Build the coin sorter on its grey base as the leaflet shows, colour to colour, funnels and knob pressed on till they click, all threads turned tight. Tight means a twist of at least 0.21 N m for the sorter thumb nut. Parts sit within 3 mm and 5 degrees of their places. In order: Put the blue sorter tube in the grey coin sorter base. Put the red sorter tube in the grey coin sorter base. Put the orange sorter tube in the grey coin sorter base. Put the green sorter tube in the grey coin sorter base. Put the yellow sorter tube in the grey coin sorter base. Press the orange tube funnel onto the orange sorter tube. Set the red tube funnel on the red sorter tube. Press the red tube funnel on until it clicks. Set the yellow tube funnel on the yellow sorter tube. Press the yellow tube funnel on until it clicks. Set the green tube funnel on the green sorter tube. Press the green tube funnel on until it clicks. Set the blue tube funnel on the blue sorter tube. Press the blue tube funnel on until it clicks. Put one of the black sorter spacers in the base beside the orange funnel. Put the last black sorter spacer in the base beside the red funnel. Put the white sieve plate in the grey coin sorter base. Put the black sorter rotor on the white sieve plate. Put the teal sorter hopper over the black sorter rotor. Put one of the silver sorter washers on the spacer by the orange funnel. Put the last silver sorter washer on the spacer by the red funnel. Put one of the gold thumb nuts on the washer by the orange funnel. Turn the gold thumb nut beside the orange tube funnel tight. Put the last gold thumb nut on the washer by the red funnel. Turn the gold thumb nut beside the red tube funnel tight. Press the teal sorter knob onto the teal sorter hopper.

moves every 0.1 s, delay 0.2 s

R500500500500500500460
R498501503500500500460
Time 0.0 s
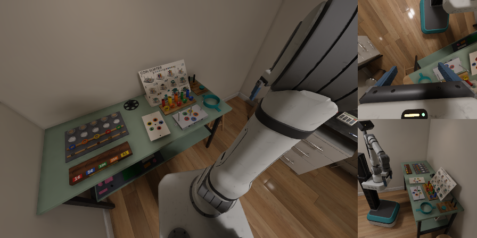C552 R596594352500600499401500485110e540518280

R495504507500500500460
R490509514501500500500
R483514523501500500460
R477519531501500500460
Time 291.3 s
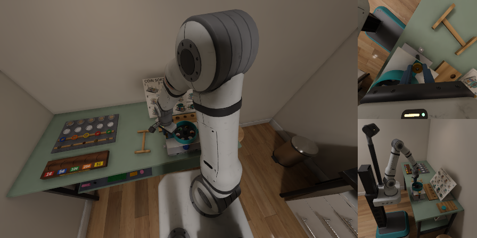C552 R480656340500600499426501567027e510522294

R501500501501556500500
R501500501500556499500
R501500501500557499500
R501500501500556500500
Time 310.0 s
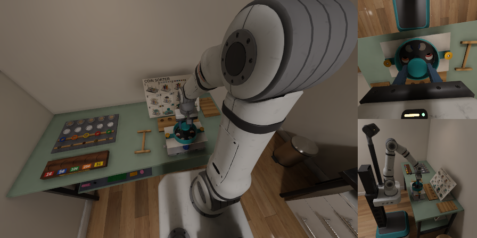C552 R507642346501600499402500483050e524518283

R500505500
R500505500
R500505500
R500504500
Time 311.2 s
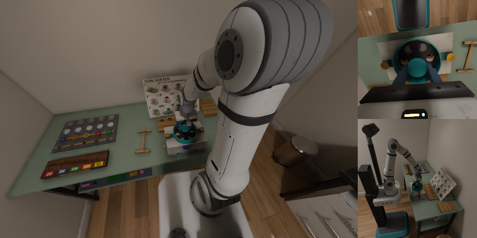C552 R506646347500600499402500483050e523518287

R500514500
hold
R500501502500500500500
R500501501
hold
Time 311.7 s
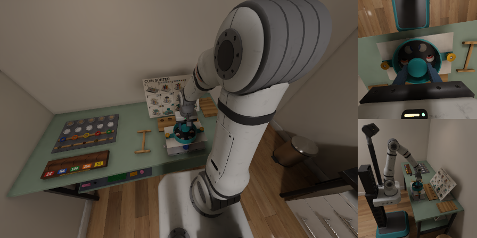C552 R507646347500600499402500483050e523518287

R500501501500500500500
hold
hold
R500501500
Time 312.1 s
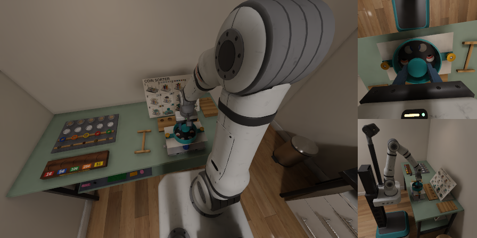C552 R507646346500600499401500483050e523518287

R500501500500499500500
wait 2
R500501500499500500510
R500501500499500500507
hold
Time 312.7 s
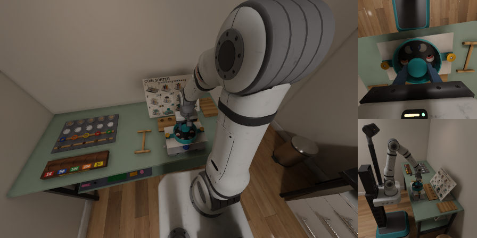C552 R507646346500600499402500482050e523518287

hold
R500499500
R500495500
R500490500
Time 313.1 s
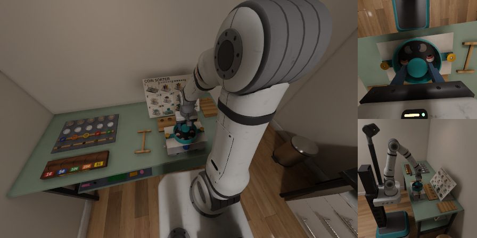C552 R507647346500600498402500482057e523518287

R500484500
R500478500
R500469500
R500462500
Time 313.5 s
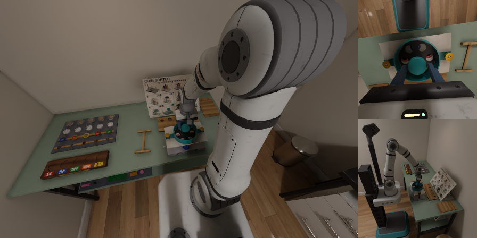C552 R507643346500600498402500482057e524518284

R500463500
R500470500
R500479500
R500487500
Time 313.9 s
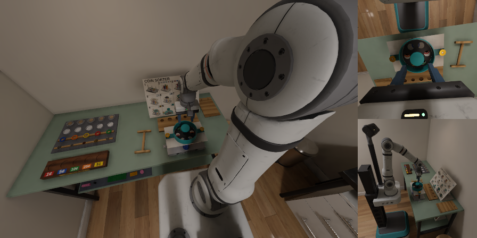C552 R507628346500600499402500482057e527516273

R500494500
hold
hold
hold
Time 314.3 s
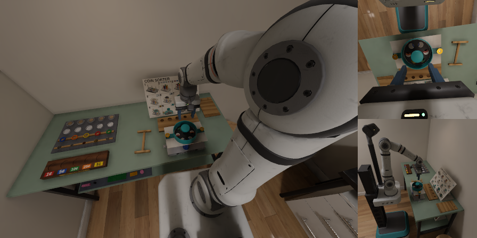C552 R507621346500600498402500482057e528516269

hold
hold
hold
hold
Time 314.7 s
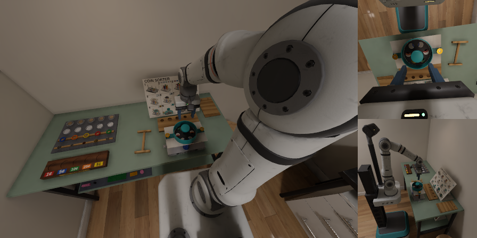C552 R507622346500600498402500482057e528516269

hold
hold
hold
hold
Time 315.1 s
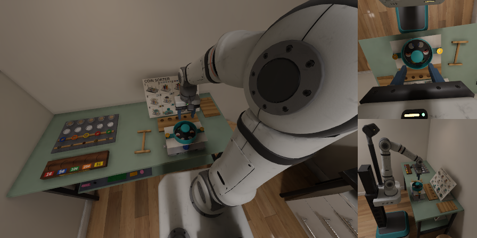C552 R507622346500600498402500482057e528516269

done
